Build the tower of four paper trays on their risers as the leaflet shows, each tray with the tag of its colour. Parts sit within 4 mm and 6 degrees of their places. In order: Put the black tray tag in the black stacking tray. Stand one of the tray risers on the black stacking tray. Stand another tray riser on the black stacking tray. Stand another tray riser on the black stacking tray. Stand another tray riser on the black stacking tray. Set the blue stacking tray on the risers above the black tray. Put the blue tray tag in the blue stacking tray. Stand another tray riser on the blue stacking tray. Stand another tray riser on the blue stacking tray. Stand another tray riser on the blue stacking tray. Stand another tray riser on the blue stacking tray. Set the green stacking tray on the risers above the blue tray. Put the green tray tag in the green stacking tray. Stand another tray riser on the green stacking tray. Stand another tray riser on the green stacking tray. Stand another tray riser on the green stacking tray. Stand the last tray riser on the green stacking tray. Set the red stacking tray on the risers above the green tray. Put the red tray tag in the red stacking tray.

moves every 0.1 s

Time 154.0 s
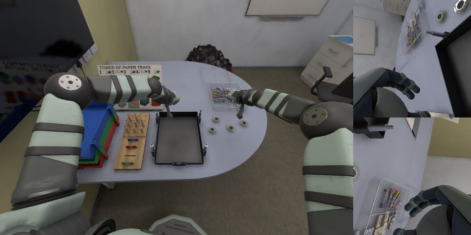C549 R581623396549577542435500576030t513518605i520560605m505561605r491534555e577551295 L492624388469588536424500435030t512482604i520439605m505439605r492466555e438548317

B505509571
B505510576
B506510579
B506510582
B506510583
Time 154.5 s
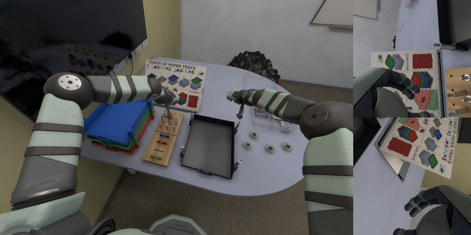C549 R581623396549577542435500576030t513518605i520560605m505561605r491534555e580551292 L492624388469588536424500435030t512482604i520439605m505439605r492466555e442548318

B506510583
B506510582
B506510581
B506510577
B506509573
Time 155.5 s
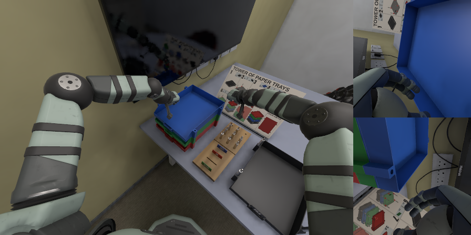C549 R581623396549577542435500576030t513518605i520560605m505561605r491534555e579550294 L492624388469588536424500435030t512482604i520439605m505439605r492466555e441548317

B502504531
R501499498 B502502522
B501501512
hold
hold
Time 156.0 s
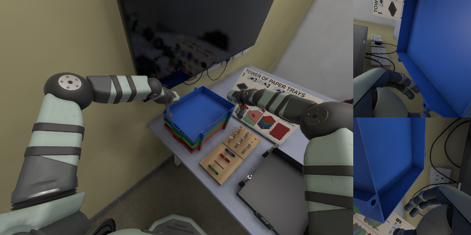C549 R581623396549577542435500576030t513518605i520560605m505561605r491534555e577550295 L492624388469588536424500435030t512482604i520439605m505439605r492466555e439548317

hold
hold
hold
R499502498 L493508496
R500505497 L488517493
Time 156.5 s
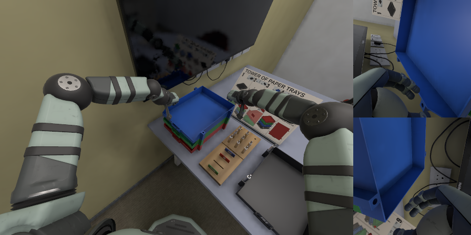C549 R581623396549577542435500576030t513518605i520560605m505561605r491534555e577551295 L491625388469588536424500435030t512482604i520439605m505439605r492466555e438548317

R500506496 L485521491
R500506497 L486520492500499500500
R500506497 L489515494
R500506497 L493509496
L497504496
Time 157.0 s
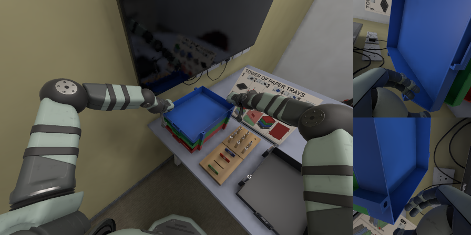C549 R581627395549577542435500576030t513518605i520560605m505561605r491534555e578552296 L485635385468588536424500434030t512482604i520439605m505439605r492466555e433552317

hold
L500499499
hold
R500500499t500502500i500499500m500498500 L500500499t501498500i500502500m500501500
R501506499t500506500i500496500m500495500 L500506499501500499500t501495500i500505500m500505500
R501512498500500499500m500495500 L501512499i500505500
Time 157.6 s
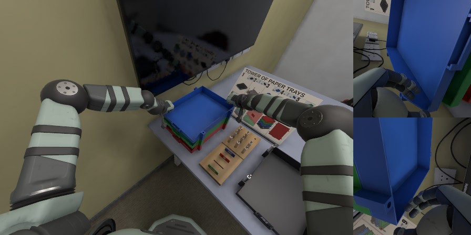C549 R581629395549577542435500576024t513521605i520558605m505558605r491534555e578553296 L485637385469588537425501434025t513479604i520442605m505442605r492466555e433553317

R501514498t500505500i500496500m500495500 L501514499t500496500i500505500m500505500
R500513498t500504500i500496500m500495500 L501512500t500496500i500505500m500505500
R500510498t500504500i500496500m500495500 L500511499i500505500m500505500
R500508499t500504500i500495500m500495500 L499508499t500497500i500506500m500505500
R500505499t500505500i500495500m500495500 L499505498t500496500i500506500m500505500
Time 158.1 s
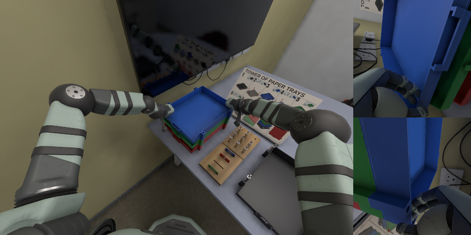C549 R581635395549576542435501576011t513527605i520552605m505550605r491534555e577558297 L485643385469588537424501435012t513474604i520450606m505449605r492466555e434556318

Rt500505500i500495500m500495500 L500502499i500506500m500505500
R499500498t500505500i500495500m500495500 Lt500496500i500506500m500505500
Rt500505500i500495500m500495500 L500500499t500496500i500506500m500505500
R500501498t500505500i500495500m500499500 Lt500496500m500505500
Ri500496500m500498499 L499501499t499496500i499501499m500504500
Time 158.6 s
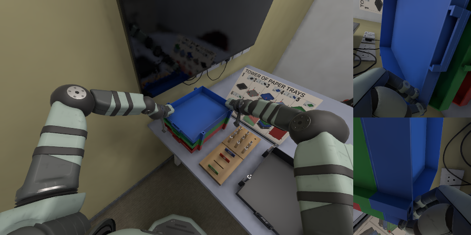C549 R581636395549576542435500576001t513533605i520546606m505546606r491534555e577558297 L485643385469588537424501435001t513469604i521456606m505455606r492466555e434557319

R501501498t501514494i499494497m499492496r500500499 Lm500500499
R501500498501500500500t503527485i497487493m499485491r500500497 L499500498t501486494i497509496m500506496r500500499
R501500498503500500500t505535477i495482490m498481488 L499499498503500501500t504473486i496516493m499512492r500500498
R501498498507499501500t505533478 L500498498507500501500t506465478i494521489m498517489e498506501
R501495498511499501500t505533479r500500498 L500495498512499501500m498516490r500500498
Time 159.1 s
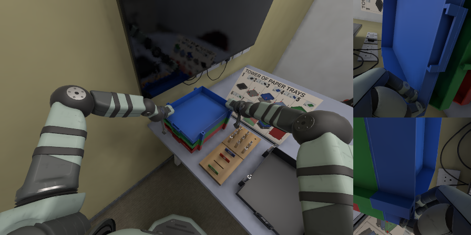C549 R581636395548574547434495575000t513536604i521545605m506545605r491534552e579558297 L485643384468585542425504435000t513467604i520459605m505458604r492466553e434558318

R500492497514499501500r500500498 L500492496514498501500r500500498
R497483497511497501500m497481488r500500498 L498484488510496501500i493519490r500500498
R493477498505494501500 L496479478504494501500m498517489r500500498
R486480498501489500500t505533479r500501498 L492482464500490500500
R480489497500486500500 L490491452499486500500t505466479r500500498
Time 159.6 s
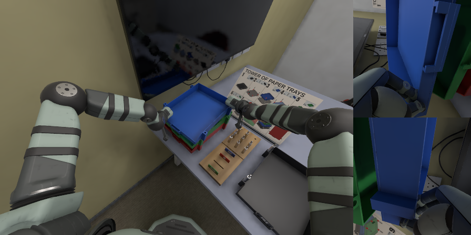C549 R577628395540568561426485565000t513536604i521544605m506545606r491535550e582554295 L482636374462580547433511427000t513467604i521459605m505457605r492466551e432554317

R477495498500485500500 L491496448500484500500
R476496498500485500500r500501498 L493498449500484501500
R477497498500486500500 L496498454499486501500i493518490m498516489r500499498e550495504
R479497497500487500500 L498498460500488500500e561480496
R483498497500490500500 L498498470500490500500e557476490
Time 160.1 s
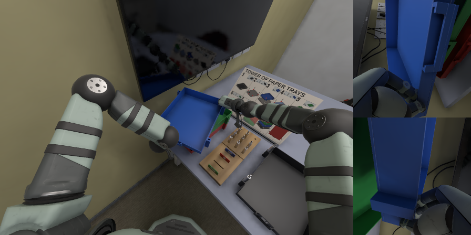C549 R566627395526568569413486547000t513535604i521544605m506545606r491536547e581555295 L479635352453580537451511414000t513468604i520459605m505458605r492465548e451550318

R488498496500494501500 L498498480500492501500e542483489
R493498497 L498499489t506465478r500499499e522491493
R496498499501499500500 Le507499498
hold
R498499499500500500500
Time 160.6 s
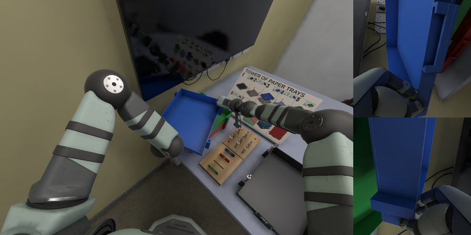C549 R563627394521568570410485541000t513535604i521544605m506545606r491536547e581556295 L478635347450580534457511410000t513467604i520459605m505458605r492464547e462545315

R499498498
Rt506533479i494483491m497480487
B497495495
B492487487
B485476477
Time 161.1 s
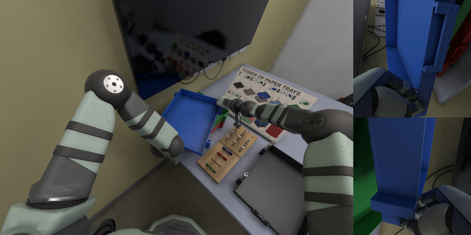C549 R563627394521569570410486541000t513535604i520544605m506545606r491536547e581556295 L479635346450580534457511410000t513467604i520459605m505458605r492464547e462545315

L505496496501500501500 B478467468
L506496495 B472458459
B468452453
B465448448
B463446446
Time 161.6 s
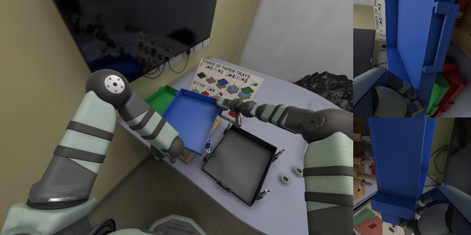C549 R562627394521568570410485541000t513535604i520544605m506545606r491536547e576555299 L478635347450579534457511410000t513467604i520459605m505458605r492464547e458545316

B462445445
B463447447
B466451450
B470456455
Rt507533479 B475463463
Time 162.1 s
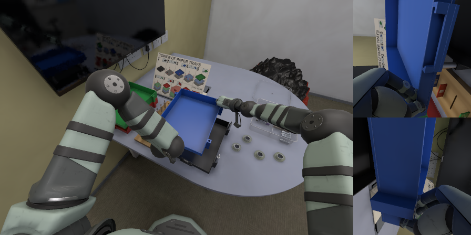C549 R562627395521568570410485541000t513535604i520544605m506545606r491536547e577556299 L478635347449579534457511410000t513467604i520459605m505458605r492464547e458545317

B481471471
B488481481
B494491491
hold
hold
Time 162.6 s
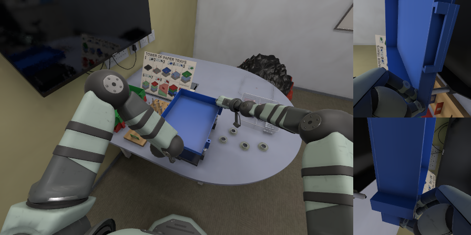C549 R562627395521568570410485541000t513535604i520544605m506545606r491536547e580556296 L477635347449579534457511410000t513467604i520459605m505458605r492464547e461545316

hold
hold
hold
hold
hold
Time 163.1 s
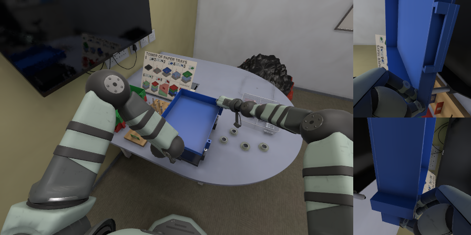C549 R562627394521568570410485541000t513535604i520544605m506545606r491536547e581556296 L478635347450579534457511410000t513467604i520459605m505458605r492464547e462545316

hold
R498502501500500500500 L498502500
R498505502499500500500 L499505502499500500500e500500500
R498507502 L499506503498500500500e500499499
R498507502499500499500 L499505502e500499500
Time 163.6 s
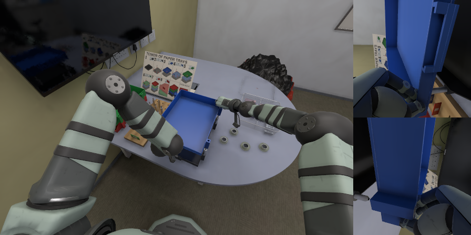C549 R562630396521569569410486541000t513535604i520544605m506545606r491536547e580558296 L478637348450580533457510410000t513467604i520459605m505458605r492464547e463545315

R498504501
R499500499500500500500 L500500499
hold
hold
L500500498e502499499
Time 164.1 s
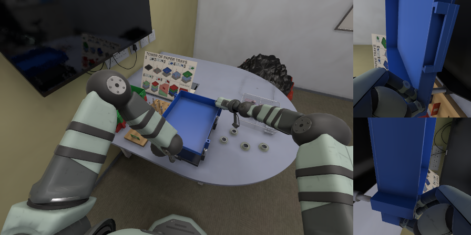C549 R562631396521570568410487541000t513535604i520544605m506545606r491536547e580560297 L478638348450580533457510410000t513467604i520459605m505458605r492464547e463545315

R500499498 L501502498t507465478i494517491m498517489e506498498
R500502498 L500503498500500500500e508499498
R500505498 L500505498e508502499
R499507498 L500507498e509503499
R499508498 L500508498e509504499
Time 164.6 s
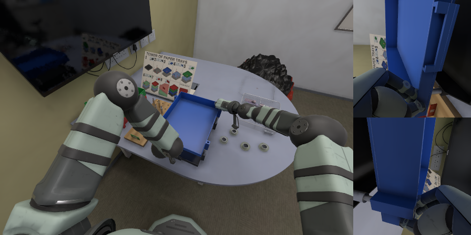C549 R562634396521570568410487541000t513535604i520544605m506545606r491536547e580562297 L478641348450580533457510410000t513467604i520459605m505458605r492464547e467545314

R499508498 L499508499e510505499
R499508498 L500509498e510505499
L500505498e505504500
R499500498 L500501498e501502500
Le499502501
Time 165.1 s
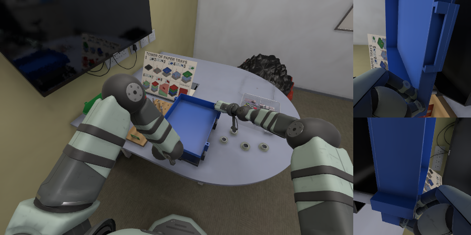C549 R562637396521570569410486541000t513535604i520544605m506545606r491536547e579565298 L478644348450580533457510410000t513467604i520459605m505458605r492464547e471547314

hold
Rt506526486i496486493m498484490 L499501499t505472486i495513494m499513492
Rt502510496i498495498m499494497 Lt502490496i498504498m500505497
Rt500499500i501500500m500501500 L499500498t500501500i500499500m500499500
R499498499i501501500 L499499499
R500497499i501501500m500501500 L499499499i500499500
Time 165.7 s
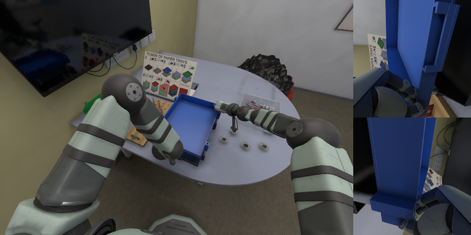C549 R562637396521570569410486541000t513533604i520545605m506546606r491536547e579565298 L478644348450580533457510410000t513469604i520458605m506456605r492464547e471547314

Rt500500499i500501500 Lt500500499i500499500m500499500
R500499498t500498499i501503499m500503499 L499500498t500502500i500497500m500497500
R499499498t500493500i500507500m500507499r500499502 Lt500506500i500491500m500492500r500501502
R499496498t500489500i500510500m500510499r500499504 L499497499t500509500i500485499m500490499r500502505
R500484499t500488501i499512501m500510500r500499504 L499484500t500509500i499484499m500489500r500502506
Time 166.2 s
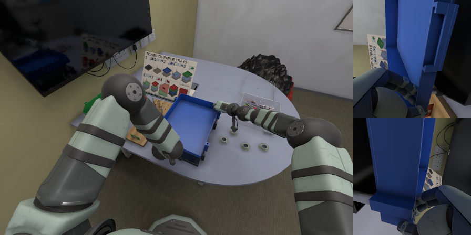C549 R562637396521570569410486541010t513529604i521550605m506551605r491535548e579564298 L478644348450580533457509410009t513473604i521452605m505451605r492465548e471546314

R501472496499501500500m500508500r500499505 L498470502500500499500t500505500i499492500m500493500r500501505
R503473487495503503500t500495500m500504500r500499504 L495461508498500497500t500501500r500500504
R506481478491505505500r500499503 L490462516497500495500i500501501
R509490472488507507500r500500502 L485474526495500493500
R510494470486508508500 L481489535494500491500i500501500
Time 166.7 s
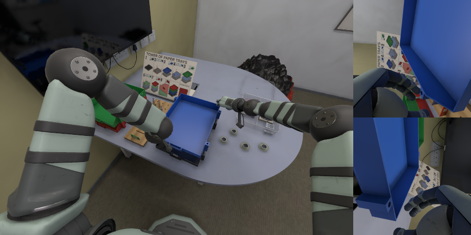C549 R565626388520578559414486549029t513519604i520560606m506560605r491534555e583550294 L475628356455585529458508410024t513479604i520442605m505442605r492466555e452532310

R512497469485508508500 L479505540493501489500
R512497468485508508500 L478515541493501489500
R511496468486508508500 L478522539493501490500
R512495467486508508500 L479526538493501490500
R512496468486508508500 L480528537494501490500
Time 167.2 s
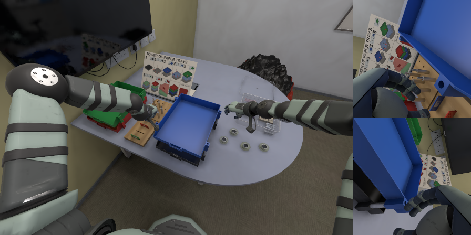C549 R571625373516592536423488563030t513518604i520560606m506560605r491534555e590539285 L465635374471594518458504409024t513479604i520442605m505442605r492466555e429542312

R512496468485508508500 L481529536494501491500
R512497469485508508500e514493485 L482529534494500491500
R512497470486508508500 L483529531495500491500
R510497473489507507500 L486526525496500493500
R508497478491505505500 L489523519497500495500
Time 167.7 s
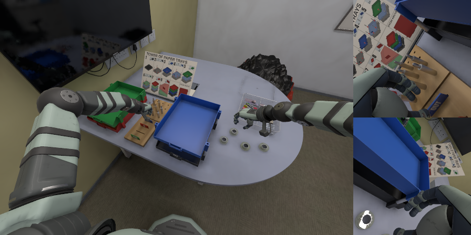C549 R577624355504600508436497576030t513518604i520560606m506560605r491534555e596534276 L455653393488599506458500409024t513479604i520442605m505442605r492466555e427560317

R506498484493503504500 L494518511498500497500
R504500489495502503500 L497514505499500498500
R502500494
R501499498499501500500 L500501499
R500499499
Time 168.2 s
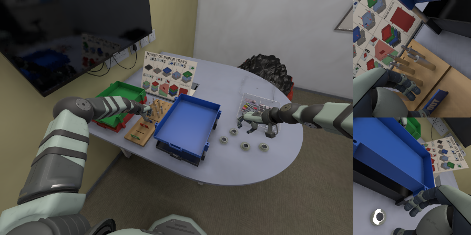C549 R579624350500600500439500579030t513518604i520560606m506560605r491534555e598534274 L454659397491600504458500409024t513479604i520442605m505442605r492466555e429567319

hold
L500500499i500501500m500502500
L500504499501501500500t500496500i500505500m500505500
L501509499
L501510499i500505500m500505500
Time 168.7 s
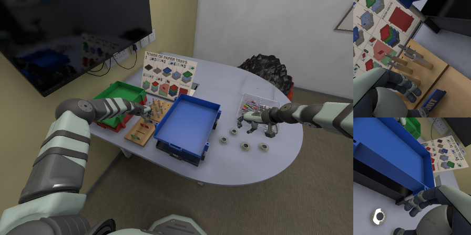C549 R579624350500600500439500579030t513518604i520560606m506560605r491534555e598534274 L454662397491600504458500409017t513476604i520446605m505447605r492466555e429569319

L501510499t500497500i500505500m500505500
L500507499t500497500i500505500m500505500
L500506498t500497500i500505500m500505500
L500503499t500497500i500505500m500505500
L500502499t500497500i500505500m500505500
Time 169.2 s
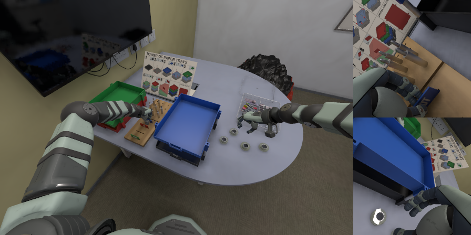C549 R579624350500600500439500579030t513518604i520560606m506560605r491534555e598534274 L454665397491600505458500409005t513472604i520453606m505454605r492466555e431572319

Lt500496501i500506500m500505500
hold
L500500499t499495500
L500498498t500496498i499503499m500502499
L500484497t501490496i499505498m500505497r500500499e496491499
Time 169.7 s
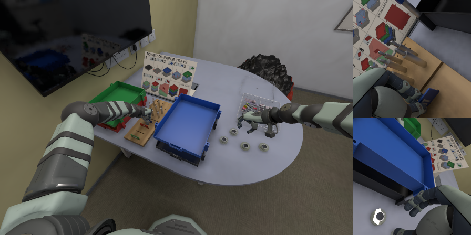C549 R579624350500600500439500579030t513518604i520560606m506560605r491534555e598534274 L454665396491600504457500409000t513470605i520457606m505457606r492466555e431572320

L501467496t502486494i498507497m499507496r500500497e491477496
L504452494t501485494e491466494
L507446489501501501500i498507497m499507496e491460491
L511445483501501502500i498508497r500500498e492458488
L515449477501500502500t502486495r500500498
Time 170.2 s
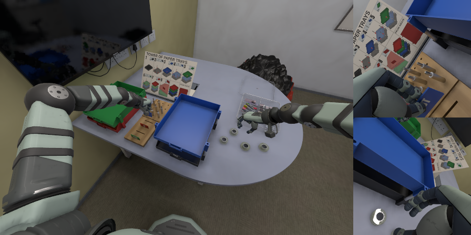C549 R579624350500600500439500579030t513518604i520560606m506560605r491534555e598534274 L458640392490599506457501410000t513469604i521458605m506458605r492466551e425554315

L521456470502500502500
L525463464502500502500i497507497r500500498
L529471459503500503500
L532479456503500503500
L534488454503501503500r500499498
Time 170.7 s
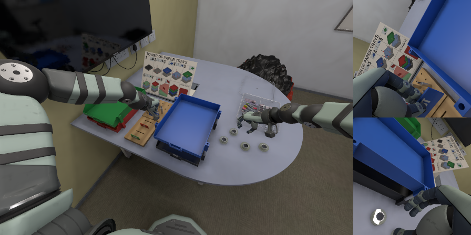C549 R579624350500600500439500579030t513518604i520560606m506560605r491534555e598534274 L472624372485598512457504410000t513469604i520458605m506458605r492466549e425536307

L534494453503501504500
L534500452503500504500e532486500
L534504452503500503500e540490502
L534506452503500503500r499499499e549491502
L533507454503500503500
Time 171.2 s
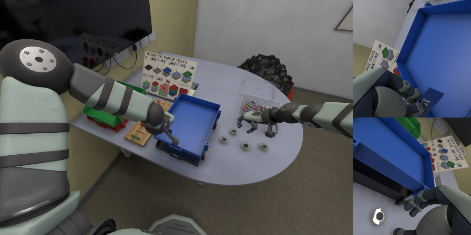C549 R579624350500600500439500579030t513518604i520560606m506560605r491534555e598534274 L490625348479596518456507411000t513469604i520458605m506458605r491464547e443528307

L528512460503500503500
L522516469502500502500
L513516481
L504514491
L500508497500500500500
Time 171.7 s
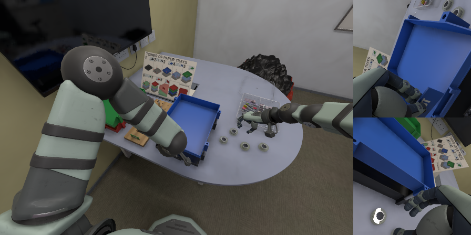C549 R579624350500600500439500579030t513518604i520560606m506560605r491534555e597534275 L498631337476595521455508411000t513469604i520458605m506458605r491464547e465530307

L499503499
hold
hold
L499501499501499500500
L499503500502498500500
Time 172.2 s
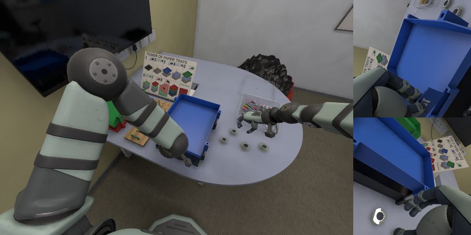C549 R579624350500600500439500579030t513518604i520560606m506560605r491534555e598534275 L498633337476595522456509411000t513469604i520458605m506458605r491464547e467531307

L499505500
L499506500
L500505500
L502502501
L504501499500500499500
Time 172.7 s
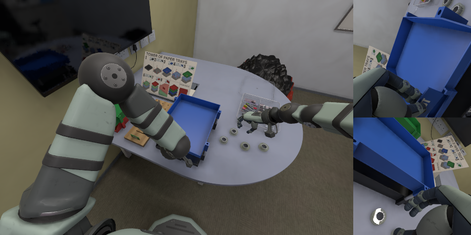C549 R579624350500600500439500579030t513518604i520560606m506560605r491534555e598534274 L499635338476594522457510410000t513469604i520458605m506458605r491464547e469533307

L504501497499500497500
L500503498497500493500
L495505501495500489500
L492508502495500488500
L492509501495500489500
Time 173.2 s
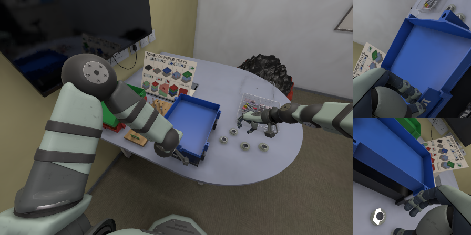C549 R579624350500600500439500579030t513518604i520560606m506560605r491534555e598534274 L499638337490598515458510410000t513469604i520458605m506458605r491464547e459535311

L495506499
L498501499499500498500
R500499498
hold
Lt502489496i499505498m499506497
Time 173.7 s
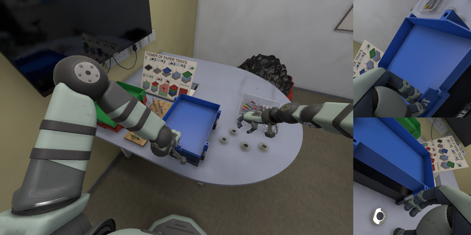C549 R579624350500600500439500579030t513518604i520560606m506560605r491534555e597534274 L498639337494599513459510410000t513469604i520458605m506458605r491464547e453537313

Lt501496499i500502499m500502499
L499499499t500501500i500499500m500499500
hold
L500498498t500501500m500499500
Li499499500m500499500
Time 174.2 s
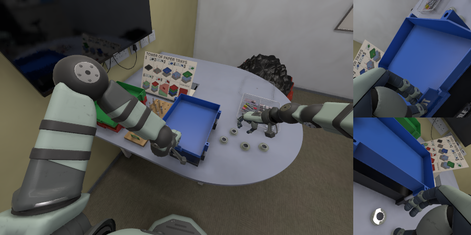C549 R579624350500600500439500579030t513518604i520560606m506560605r491534555e598534274 L498639337494599513459510409002t513471604i520457606m506456605r491464547e454536313

L499500499t500503500i500497500m500497500
L499500499t500507500i500491500m500492500r500501502
L499497499t500509500i500488500m500488500r500501504
L499483499t500511500i500486500m500487500r500501504
L499471499t500511500i500487500m499488500r501501505e486482489
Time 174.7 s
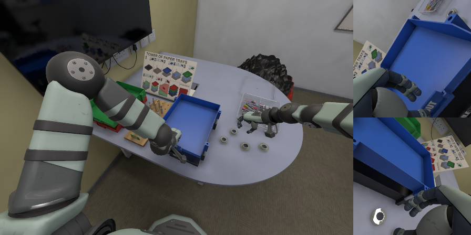C549 R579624350500600500439500579030t513518604i520560606m506560605r491534555e598534274 L498636337494599514459510409022t513479605i520445605m506445605r491465550e453534311

L499472498m499492500r501501504
L498479499t500503500r500501504
L499489500m500498500
L499496499t500499500
Lr500500501
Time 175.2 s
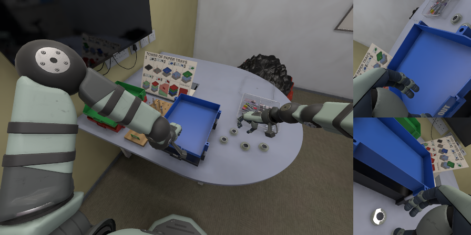C549 R579624350500600500439500579030t513518604i520560606m506560605r491534555e598534274 L498627337494599513459510409036t513486605i520437605m505437605r491466555e449528307

hold
B500500499
B504504490
B510509473
B517515455
